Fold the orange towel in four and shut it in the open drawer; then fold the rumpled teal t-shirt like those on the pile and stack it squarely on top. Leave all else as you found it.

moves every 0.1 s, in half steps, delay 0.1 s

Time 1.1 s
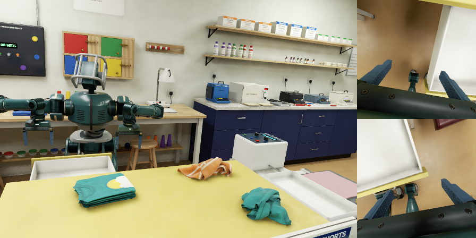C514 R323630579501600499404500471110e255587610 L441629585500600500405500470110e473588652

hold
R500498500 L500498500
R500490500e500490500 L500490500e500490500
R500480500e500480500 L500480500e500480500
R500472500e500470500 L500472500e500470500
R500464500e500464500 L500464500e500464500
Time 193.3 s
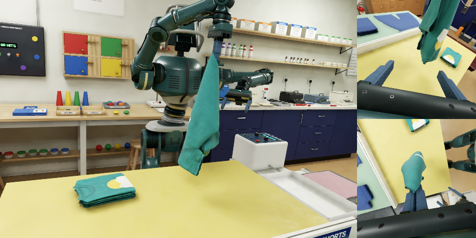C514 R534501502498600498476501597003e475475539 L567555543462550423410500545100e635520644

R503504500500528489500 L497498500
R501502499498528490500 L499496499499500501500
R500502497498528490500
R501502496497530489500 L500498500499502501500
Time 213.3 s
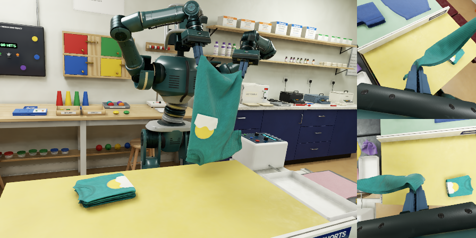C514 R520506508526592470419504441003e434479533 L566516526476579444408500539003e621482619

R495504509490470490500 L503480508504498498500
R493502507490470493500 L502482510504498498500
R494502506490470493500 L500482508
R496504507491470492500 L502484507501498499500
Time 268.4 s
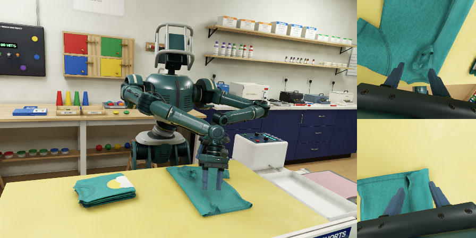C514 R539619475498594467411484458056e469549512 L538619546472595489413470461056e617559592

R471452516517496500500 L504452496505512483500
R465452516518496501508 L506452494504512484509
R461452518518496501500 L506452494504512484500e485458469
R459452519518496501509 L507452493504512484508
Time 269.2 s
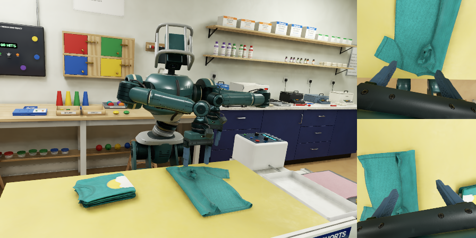C514 R521598483500600493414496450087e449538508 L541598543494600498403494477088e610543580

R464466515513498501500 L505466491504508490500
R476478508508498500500 L504480493501506493500
R489490503 L504490496
R496498502 L501496499499500499503
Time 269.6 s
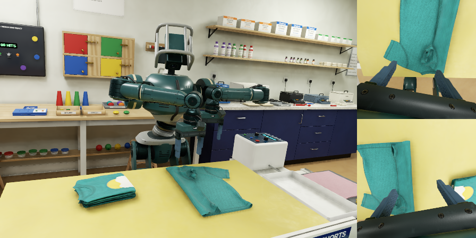C514 R515592486500600500414500448090e443537508 L542593541500600500402500481088e608540578

hold
hold
hold
hold
B500503500
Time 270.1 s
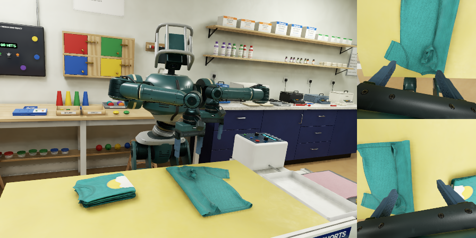C514 R515593486500600500414500448090e443537508 L542593541500600499402500481091e608539578

B500509500
B500516500
B500519500
B500517500
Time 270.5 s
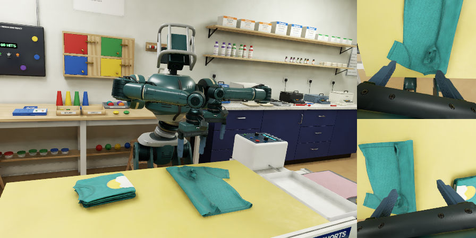C514 R521593488500600500414500448090e448537510 L548593544500600499402500481091e614540580

B500509500
hold
L497500500501500499500
hold
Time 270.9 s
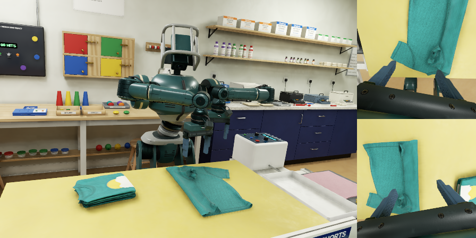C514 R523593489500600500414500448090e451537510 L550593544501600500402500481091e616540580

hold
L500500500
hold
hold
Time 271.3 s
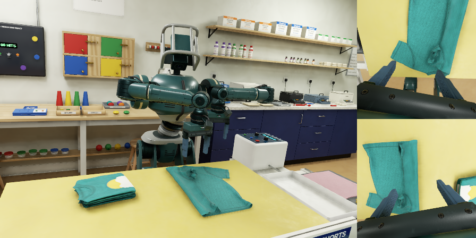C514 R523593489500600500414500448090e451537510 L550593544501600500402501481091e615539580

hold
R497508511500504500496 L508502491497500500496
R492520526500512500485 L518504478496500499488
R485538547500520500500 L532510458491498497500
R482550565500528500486 L543516441487498499490
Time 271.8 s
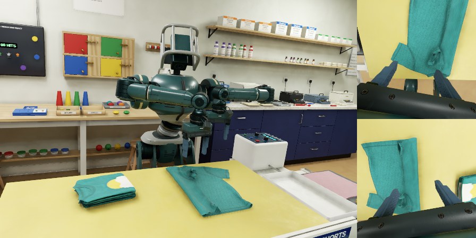C514 R522596492500600500411500454075e448538510 L552593541501600498402501481079e616540581

R480560575500532500500 L548522430484498499500
R481564578500532500486 L548526427484498496491
R481568578500534500500 L546530425484498496500
R480570575503534500495 L544534423483498498490
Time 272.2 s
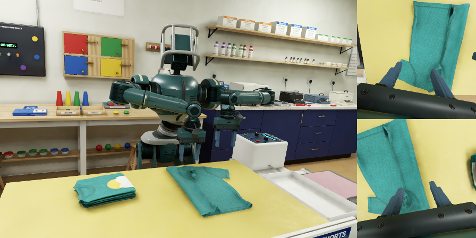C514 R518609509500600499403500475052e443543510 L563598526503599487402500479062e618544582

R483570573503532500500 L541538423483496498500
R485572571500532500500e507526498 L536542421483494495490e490518485
R485572568500530500500 L535548420483494495500e488518483
R487568560500526500500 L531550427483494498497
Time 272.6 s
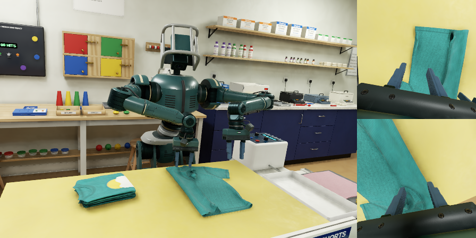C514 R514625525500600500400500500050e443550509 L572607509507597475403501476043e616549579

R491552544500520500500 L523540444486496497500
R495532528500512500500 L512526464491498497500
R497516514 L505512483496498499500
R500506503500502500500
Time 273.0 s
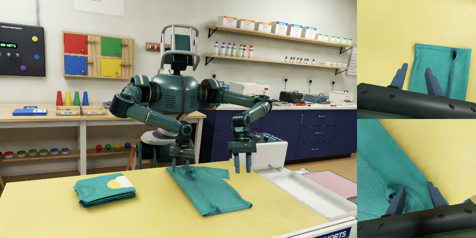C514 R512635533500600500401500512050e445555509 L576615498509594468404500473040e614553577

hold
hold
R503506503 L500504494
R509514505 L503508489
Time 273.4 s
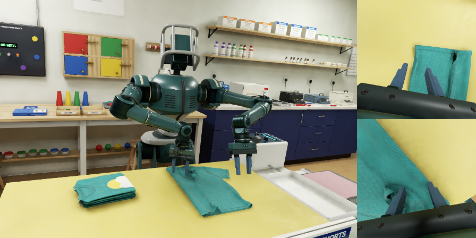C514 R512635533500600500401500513050e446555509 L576615498509594467404500473040e614553577

R519520509 L507512484
R527522512503500500500 L509514481
R536516515 L508514483
R544506515 L504510487
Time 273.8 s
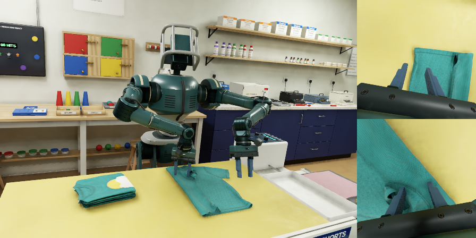C514 R517640536500600501401500513050e452559510 L578618495509594467404500473040e612554575

R548500516 L503508491
R550500517 L503508494
R548500516 L504508496
R548500516 L504508496
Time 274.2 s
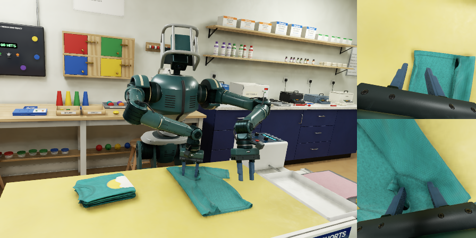C514 R527640539500600501401500513050e463561511 L578620493509594467404500473040e611555574

R548500516 L504508496
R550502517 L501508496
R550502517 L501508496
R547500515499500499497 L501508496
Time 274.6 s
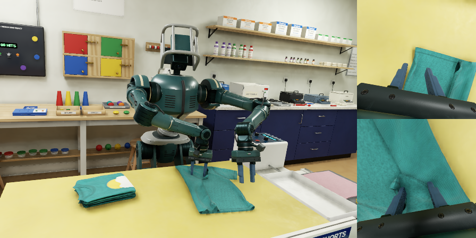C514 R538640543500600501401500513050e473563515 L579622492509594467404500473040e611556574

R543494513499498499500 L501508496
R541488512500498500497 L501508496
R538478512500498500500 L503508497
R538468512500496500500 L501506499
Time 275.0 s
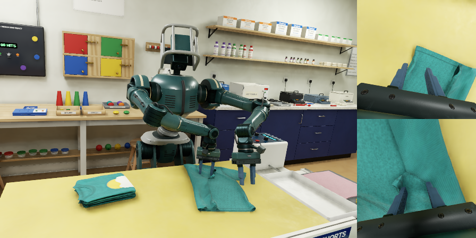C514 R547638546500600501401500512044e481562518 L579623491509594467404500473040e610557573

R537462510 L500506497
R537460510500496500500 L501506496
R538464512501496499500 L503506497
R538470512503494500497 L501504499499498501500
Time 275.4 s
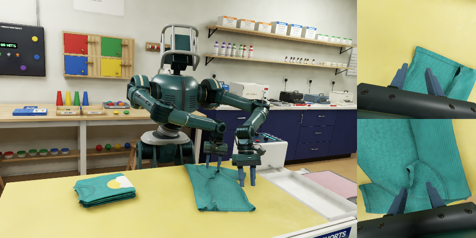C514 R556630549500600501400500509044e488559521 L580625490509594467404500473040e610558573

R540474510503494500497 L500504497
R541474515504494498500 L500504497500496500500
R541476515504494498500 L500506497
R538478512504496498500 L501506499500498500500
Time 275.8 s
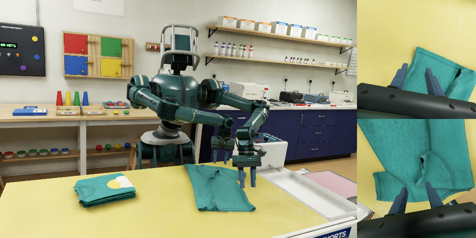C514 R564624552500600504400500505041e495557526 L580626490510594467404500471040e609558573

R528484508503496500500 L501502499500498500500
R519490507
L499500499
hold
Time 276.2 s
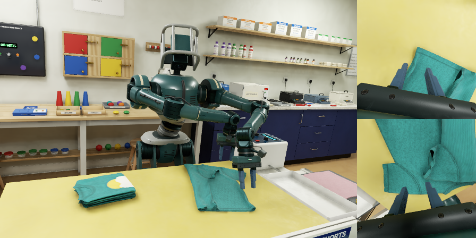C514 R570621553500600505400500502041e498557529 L580626489510594467405500470040e609559572

hold
R494500497500504500505 L506496508500500500497
R487498496500510500515 L513492518501500501491
R477498495500520500500 L525484529504500501500
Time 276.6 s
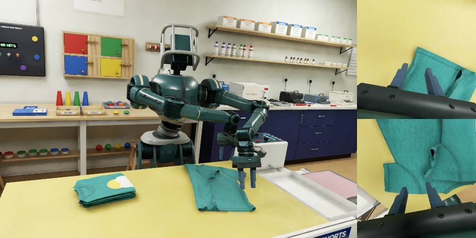C514 R569621553500600505400500504050e497557527 L581626491510594467405500470033e610558574

R469498492497528500513 L533478540507500501494
R464498491497530500500 L536478549507500501500
R464496491499532501514 L537482552509500503493
R464498491497534503500 L534484552509500503500
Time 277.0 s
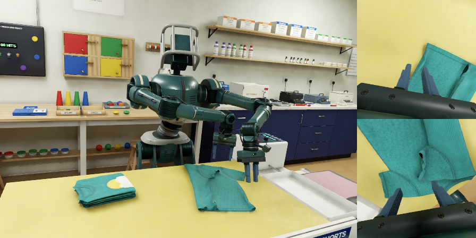C514 R562621551501600504403500525072e491555523 L588622500509596472405500470021e618555582

R466500492497534503514 L528486549507500501493
R466500492499532501500 L524490550507500501500
R467498491499532501514 L521492550509498503496
R470498491499534501500 L515494548509498503500
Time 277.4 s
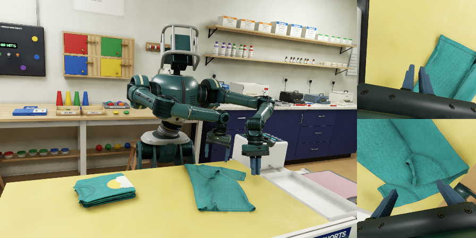C514 R555620549501600502412500548095e485554519 L594619511507597477405500470007e623553591

R470500491497534503511 L511496546509500503495
R470500494497532503500 L504498545509500503500
R472500492499532501500 L498500545507500501500
R472504492500532500500 L491502550507502501500
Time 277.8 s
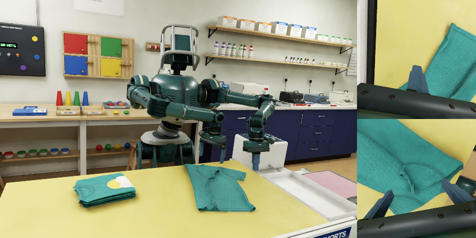C514 R548620548500600501427500569110e480554516 L595618521505598483405500469000e626553597

R472506492500534500500 L489506555509502503500
R470508494500534500500 L486512558510502504500
R472510495500532500500 L484516560509502503500
R473514494499532501500 L484520563509502503500e508498527
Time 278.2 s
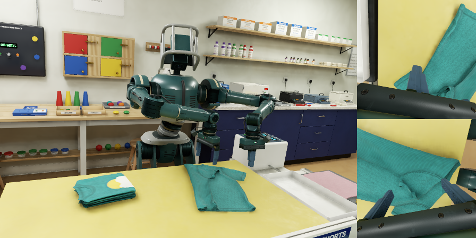C514 R542622546501600500447500585110e474554514 L593620533503599489404500471000e629553604

R474518492499532501500 L483522561509502503500
R479520493500532500500 L484524554509502503500
R480524495500534500500 L487530546509502503500
R486526497500534500500 L489534534509500503500
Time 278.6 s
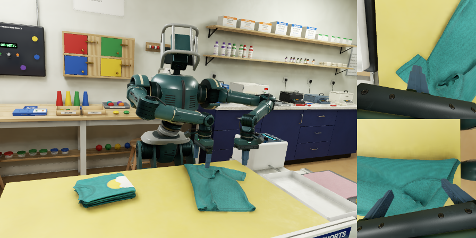C514 R537626544500600500469500595110e469557513 L589625546502600495404500472000e630554609

R491530497500530500500 L493538524509500503500
R496544499500520500500 L496552513
R497558500 L499564501503502500500
R500552500500502500500 L500558500
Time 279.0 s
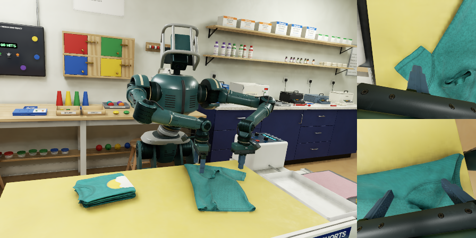C514 R535634544500600500488500599110e469562513 L588635550500600499404500473000e629558608

R500538500 L500542500
R501518501 L500520500
hold
R500500500
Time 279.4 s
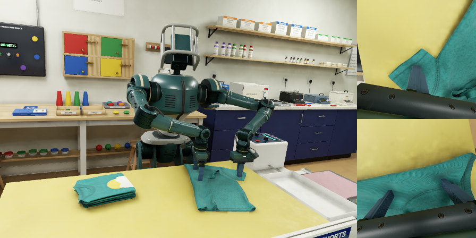C514 R535641544500600500488500599110e469565514 L588642550500600500404500473000e629561607

L500500500
hold
L500502500
R500502500
R500504500 L500504500
R500504500
hold
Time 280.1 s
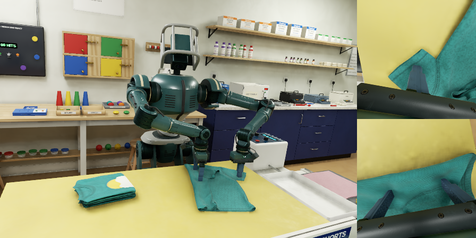C514 R535641544500600500488500599110e469565514 L588643550500600500404500473000e629561607

hold
R500502500
R500504500 L500504500
R496504499
R490502499
R487502499 L500502500
R487504499
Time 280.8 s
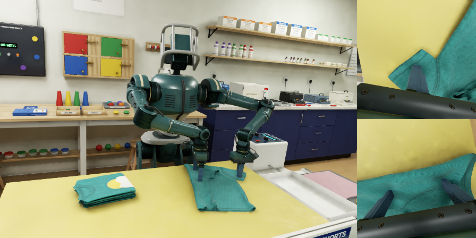C514 R534641544500600500488500599110e468565513 L588643550500600500404500473000e629561607

R487504499
R486502497
R486502497 L500504500
R486504497
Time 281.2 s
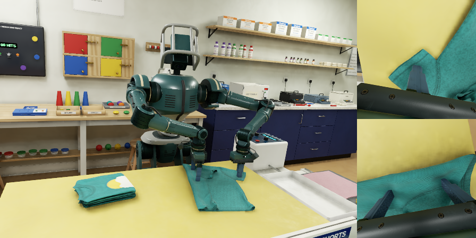C514 R531641544501600500488500599110e465565513 L588643550500600500404500473000e629561607

R486504497
R487502499
R490502499
hold
